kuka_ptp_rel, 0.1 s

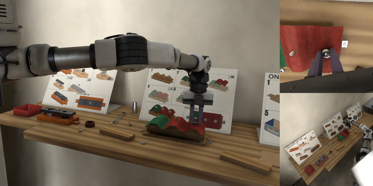R joints 67 98 -105 62 -75 80 -32, 761 -399 80, 1 0 -100, 41 -91 0, 18. Torso joints 670. Base. Camera -138 -675 396, 84 50 -22, 52 -86 3

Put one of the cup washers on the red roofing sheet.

PTP_REL {A1 0.02, A2 0.03, A3 0.00, A4 0.21, A5 -0.01, A6 -0.03, A7 0.18}
GRIP(0.1)
